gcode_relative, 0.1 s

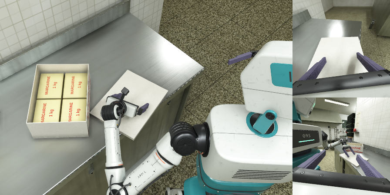R 415 -45 1145, -40 91 -7, 91 39 -14, 128. L 372 404 943, 69 -34 -64, -40 -91 6, 128. Camera -408 436 2042, 59 -7 -81, 0 -100 9

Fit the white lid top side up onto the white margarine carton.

T2 G91 G1 X-6.6 Y1.5 Z5.8 A-3.0 B-2.1 C1.3 S87.9
